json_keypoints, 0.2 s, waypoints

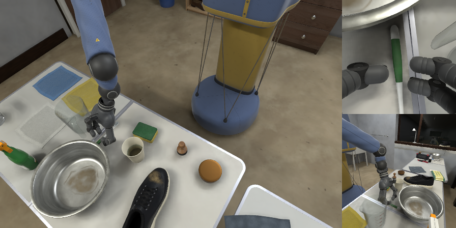R 954 -216 31, 44 -19 -88, -16 -98 13, 24, tips 0 -24 158, 15 22 160, -15 22 160. Camera 1101 328 799, -44 -37 -82, -57 82 -7
{"arm": {"points": [901.9, -193.7, 136.8, 958.0, -194.3, 28.4, 951.0, -237.7, 34.1], "thumb": [0.0, -24.4, 158.1], "index": [15.2, 22.5, 159.7], "middle": [-15.2, 22.5, 159.7]}}

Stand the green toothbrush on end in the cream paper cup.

{"arm": {"points": [902.8, -194.4, 134.2, 958.8, -195.0, 25.8, 951.9, -238.4, 31.5], "thumb": [0.0, -23.7, 157.7], "index": [15.2, 22.8, 159.6], "middle": [-15.2, 22.8, 159.6]}}
